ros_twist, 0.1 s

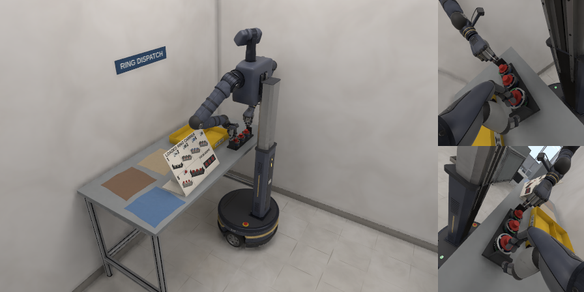R 138 -207 96, 0 0 -100, 0 100 0, 26, tips 15 26 125, 24 67 126, 7 67 125, -10 40 66, -21 39 59. L 135 71 97, 0 0 -100, -1 100 0, 26, tips 15 -26 124, 23 -67 125, 6 -67 125, -10 -40 66, -22 -39 59. Base. Camera -905 1826 1246, 47 -72 -51, -84 -55 0

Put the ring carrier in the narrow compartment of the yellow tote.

right_twist: {linear: {x: 0.001, y: -0.001, z: -0.021}, angular: {x: 0.00, y: 0.00, z: 0.00}}
right_gripper: {position: 0.025}
right_thumb: {thumb_x: -0.002, thumb_y: 0.010, thumb_z: 0.008}
right_index: {index_x: 0.000, index_y: 0.000, index_z: 0.000}
right_middle: {middle_x: 0.000, middle_y: 0.000, middle_z: 0.000}
right_ring: {ring_x: 0.000, ring_y: 0.000, ring_z: 0.000}
right_little: {little_x: 0.000, little_y: 0.000, little_z: 0.000}
left_twist: {linear: {x: 0.001, y: 0.000, z: -0.021}, angular: {x: 0.00, y: 0.00, z: 0.00}}
left_gripper: {position: 0.022}
left_thumb: {thumb_x: 0.005, thumb_y: -0.036, thumb_z: -0.005}
left_index: {index_x: 0.000, index_y: 0.019, index_z: -0.005}
left_middle: {middle_x: 0.000, middle_y: 0.016, middle_z: -0.006}
left_ring: {ring_x: 0.000, ring_y: 0.000, ring_z: -0.009}
left_little: {little_x: 0.000, little_y: 0.000, little_z: 0.000}
cmd_vel: {linear: {x: 0.000, y: 0.000}, angular: {z: 0.00}}
